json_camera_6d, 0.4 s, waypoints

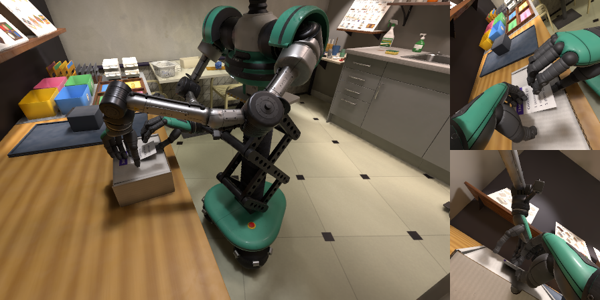R -232 -22 657, -73 68 -9, -45 -57 -68, 29, tips 15 24 125, 21 68 125, 4 68 126, -12 68 122, -27 70 109. L -275 23 621, 8 87 48, 66 32 -68, 58, tips 15 -10 124, 21 -84 126, 4 -83 125, -12 -84 121, -27 -86 109. Base. Camera 1291, 0 -82 -57
{"right": {"position": [-0.232, -0.022, 0.657], "rotation": [0.512, 0.460, -0.725, -0.451, -0.575, -0.683], "gripper": 0.029, "thumb": [0.015, 0.024, 0.125], "index": [0.021, 0.068, 0.125], "middle": [0.004, 0.068, 0.126], "ring": [-0.012, 0.068, 0.122], "little": [-0.027, 0.070, 0.109]}, "left": {"position": [-0.275, 0.023, 0.621], "rotation": [0.748, -0.371, 0.551, 0.659, 0.318, -0.682], "gripper": 0.058, "thumb": [0.015, -0.010, 0.124], "index": [0.021, -0.084, 0.126], "middle": [0.004, -0.083, 0.125], "ring": [-0.012, -0.084, 0.121], "little": [-0.027, -0.086, 0.109]}, "base": [0.000, 0.000, 0.000]}

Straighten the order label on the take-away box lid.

{"right": {"position": [-0.202, -0.045, 0.675], "rotation": [0.643, 0.401, -0.653, -0.435, -0.510, -0.742], "gripper": 0.031, "thumb": [0.014, 0.024, 0.125], "index": [0.021, 0.070, 0.125], "middle": [0.004, 0.070, 0.125], "ring": [-0.012, 0.070, 0.122], "little": [-0.027, 0.072, 0.109]}, "left": {"position": [-0.274, 0.029, 0.625], "rotation": [0.747, -0.374, 0.549, 0.658, 0.304, -0.689], "gripper": 0.061, "thumb": [0.015, -0.010, 0.124], "index": [0.021, -0.085, 0.125], "middle": [0.003, -0.085, 0.126], "ring": [-0.012, -0.084, 0.121], "little": [-0.028, -0.086, 0.110]}, "base": [0.000, 0.000, 0.000]}
